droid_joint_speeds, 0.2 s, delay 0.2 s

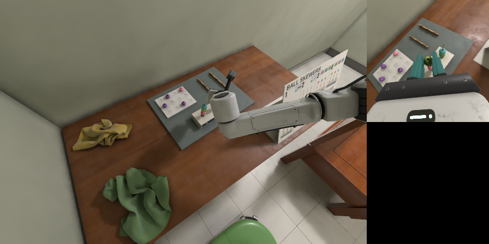R joints 73 71 -132 119 -1 -86 -64, 797 -189 174, 60 -51 -61, -65 -76 0, 23. Torso joints 563. Base. Head -30 60. Camera 500 162 667, 43 -25 -87, -50 -87 0

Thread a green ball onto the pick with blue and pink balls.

[-0.03, -0.10, -0.08, -0.18, -0.09, 0.10, 0.07, 0.78, 0.000, 0.000, 0.000, 0.00, 0.00, 0.00]
